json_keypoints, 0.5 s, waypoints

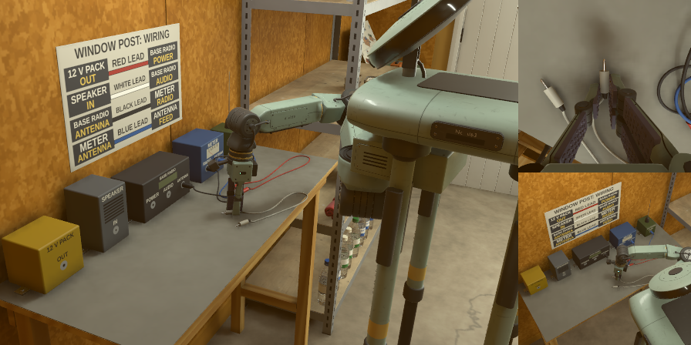R 574 40 870, 5 6 -100, 74 -67 0, 11. Base. Camera -191 1105 1531, 50 -77 -39, -83 -55 3
{"arm": {"points": [567.9, 33.1, 989.5, 562.8, 50.5, 869.9, 585.3, 29.8, 869.9]}, "base": [0.0, 0.0, 0.000]}

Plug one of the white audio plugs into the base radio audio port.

{"arm": {"points": [558.4, 38.1, 1045.1, 578.1, 57.4, 927.9, 590.7, 41.6, 929.1]}}
